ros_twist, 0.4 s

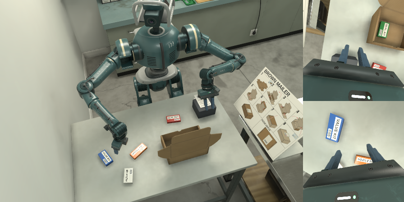R 478 -367 97, -17 -15 -98, -83 56 6, 78. L 420 201 159, 44 0 -90, 1 -100 0, 28. Base. Camera 1217 -277 1284, -64 11 -76, 25 96 -8

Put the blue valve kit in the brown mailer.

right_twist: {linear: {x: -0.013, y: -0.129, z: -0.012}, angular: {x: -0.19, y: 0.11, z: -0.70}}
right_gripper: {position: 0.078}
left_twist: {linear: {x: 0.000, y: 0.000, z: 0.000}, angular: {x: 0.00, y: 0.00, z: 0.00}}
left_gripper: {position: 0.028}
cmd_vel: {linear: {x: 0.000, y: 0.000}, angular: {z: 0.000}}
